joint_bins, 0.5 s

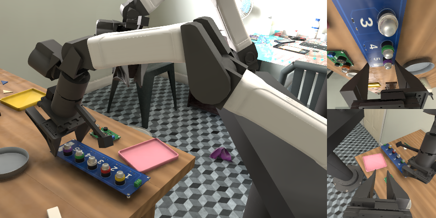R joints 9 33 96 47 39 88, 430 -76 931, -8 78 -63, 98 19 11, 30. L joints 27 70 36 49 84 -11, 581 27 806, 34 -29 -89, 63 78 -1, 69. Camera 427 623 1212, -10 -89 -45, -99 7 8

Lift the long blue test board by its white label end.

128 128 128 128 128 128 101 134 99 156 120 154 185 200
